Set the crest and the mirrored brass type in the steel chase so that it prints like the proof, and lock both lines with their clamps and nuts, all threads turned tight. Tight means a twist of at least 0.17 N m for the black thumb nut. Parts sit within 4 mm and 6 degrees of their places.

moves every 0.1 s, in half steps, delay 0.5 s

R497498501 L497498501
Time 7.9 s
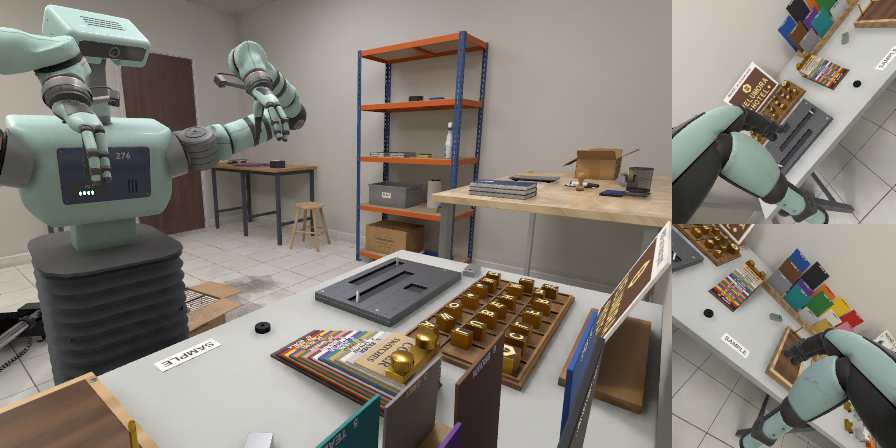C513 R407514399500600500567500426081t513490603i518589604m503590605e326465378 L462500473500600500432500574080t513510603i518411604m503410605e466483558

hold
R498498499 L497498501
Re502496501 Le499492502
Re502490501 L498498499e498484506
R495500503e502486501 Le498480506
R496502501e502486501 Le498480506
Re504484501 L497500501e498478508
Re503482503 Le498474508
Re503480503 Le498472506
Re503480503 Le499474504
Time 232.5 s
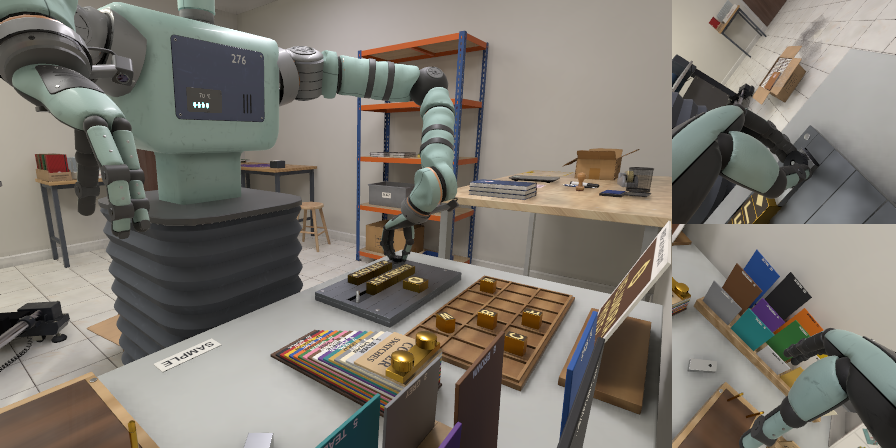C513 R455515325500600500576500435081t513490603i518589604m503590605e363462330 L536568462500600500567500425015t518475604i517448605m507448605e556471490

L498496499t497490497i500506498m499505498
L500494500t499500500i498500500m499500500
Lt499501500i497499500m500499500
L498494499498496499500t499502500i498498500m500498500
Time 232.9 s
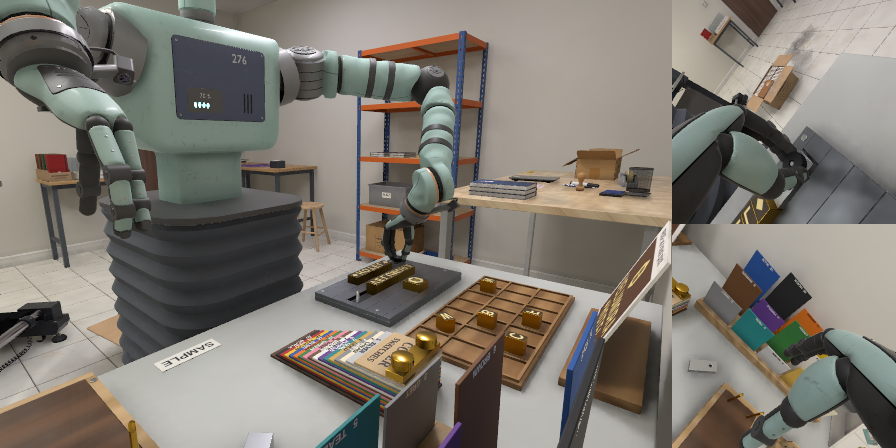C513 R455515325500600500576500435081t513490603i518589604m503590605e363462330 L536568462500600501564501423015t515475604i518448605m507447605e556471490

L497496501500468500500t499502500i498498500m500498500
L499496502500440500500t499506499i499495499m500495499
L499498502500424500500t498505500i500493499m499494500
L499498502500416500500t498504500i501495499
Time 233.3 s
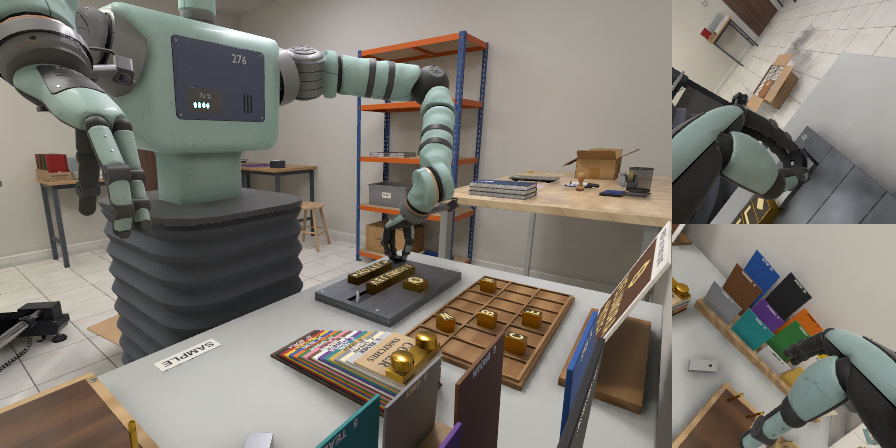C513 R455515325500600500576500435081t513490603i518589604m503590605e363462330 L536568462500600500564500423017t517476604i520447606m507447605e556471490

L499500502498420499500t498501501i501498500
L499500504498432499500i502500500m499500500
L499498502500460500500
hold
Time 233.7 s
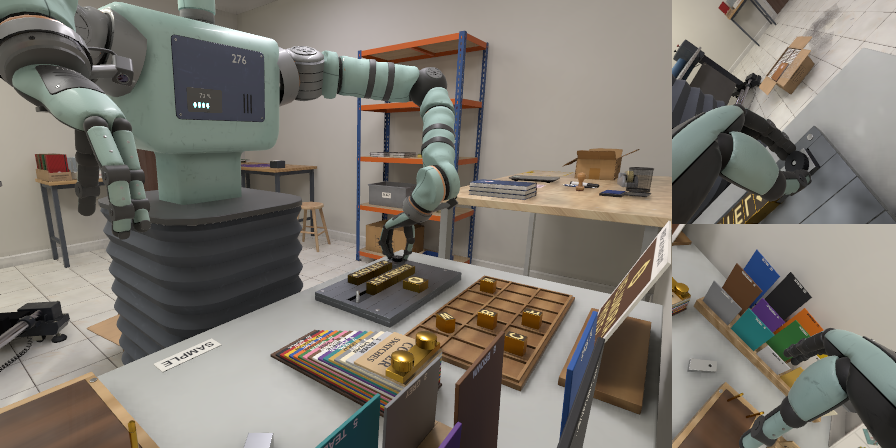C513 R455515325500600500576500435081t513490603i518589604m503590605e363462330 L536567462500600500584500446026t515481604i518442605m507442605e555472498

L498498499
hold
Lt499497500i500502500m500503500
Lt499494500i500504500m500505500
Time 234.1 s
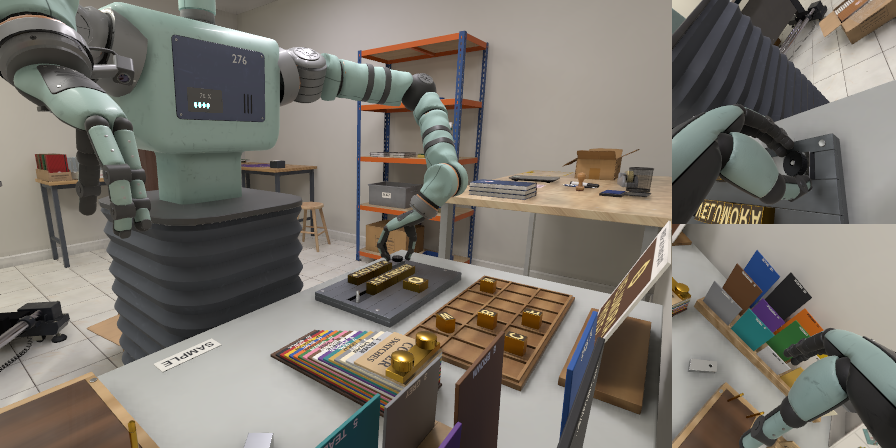C513 R455515325500600500576500435081t513490603i518589604m503590605e363462330 L536568462500600500600500495032t514483604i519438605m506439605e552472508

L497500503498500499500
Lt500495500i500504500m500505500
L499498502t500500499i500504500m500504500
Lt500500499m500504500
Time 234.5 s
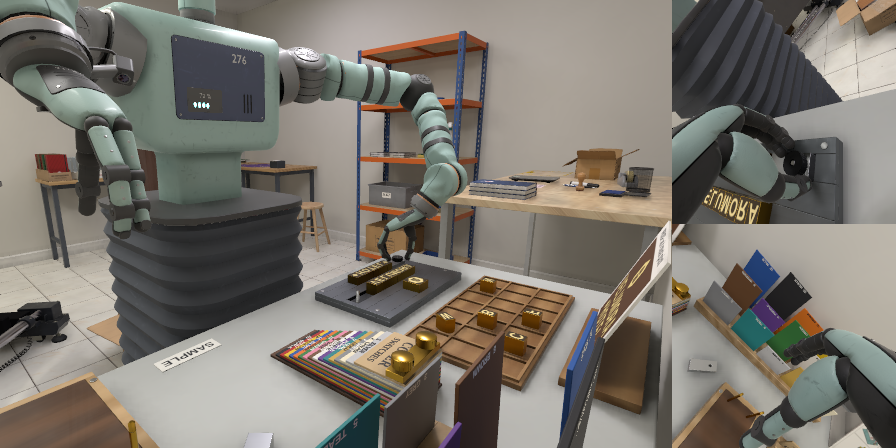C513 R455515325500600500576500435081t513490603i518589604m503590605e363462330 L536568462500600501600500500031t513483605i520439605m505439605e552472509

Li500504500m500502500
Li500504500m500499500
L500498500500502500500t500501500i500504500m500499500
L500498500500518500500t501493499i500502499m500504499e507500479
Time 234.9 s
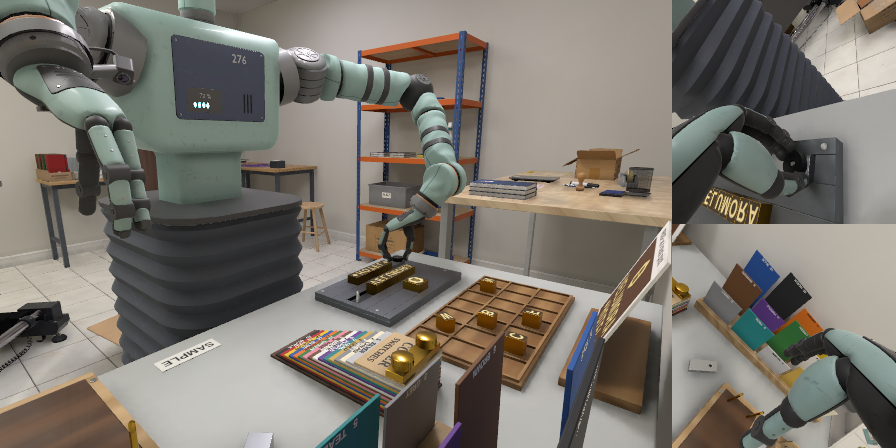C513 R455515325500600500576500435081t513490603i518589604m503590605e363462330 L536568462500600500600500500022t512479605i520443605m505445605e552472509

L499498502500534500500t502478493i498509496m500511495
L499498502500540500500t503468487i497515494m499516493
L499498502500542500500t502472489i498514495m499513494
L499498502500538500500t502469486i498516494m499515493
L497498501500534500500t500467484i498519492m500516492
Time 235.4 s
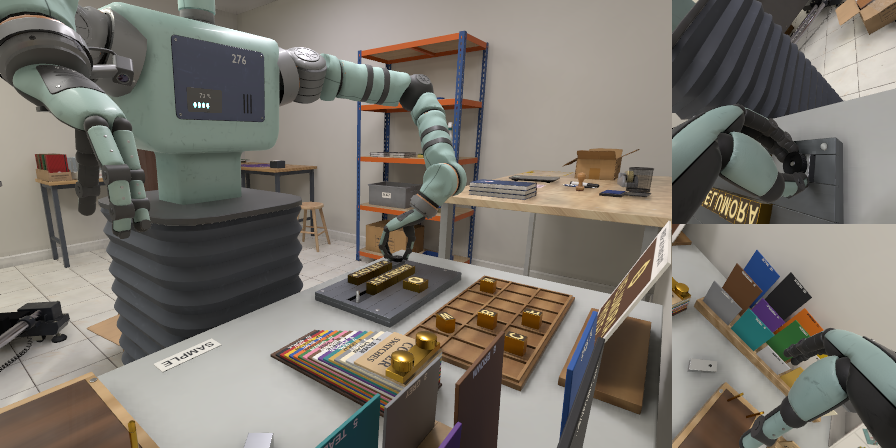C513 R455515325500600500576500435081t513490603i518589604m503590605e363462330 L536568462500600500600500498021t512480604i520447605m505445605e552472508

L499498502501530498500t501463480i497521491m500517491
L499498504501526498500t501464480
L501498504500526500500t500464480
L504498508500526500500
